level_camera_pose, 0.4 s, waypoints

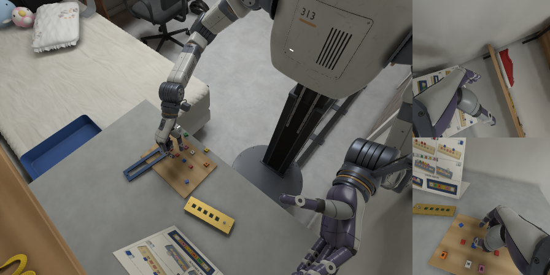R -137 760 413, 35 88 -33, -72 3 -70, 15, tips 15 26 124, 15 68 125, 6 43 74, -10 40 67, -21 39 60. L 127 385 55, -97 -14 -18, -14 -26 95, 96, tips 15 12 123, 21 -106 124, 4 -106 125, -13 -107 122, -28 -104 102. Base. Camera 1642, -3 85 53, 100 3 0
R466690353535588467428503430015t500500500i500500500m500500500r500500500l500500500 L532596264403486482486474595096t500500500i500500500m500500500r500500500l500500500 B500500500

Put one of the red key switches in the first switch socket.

R468699353530591473433500425015
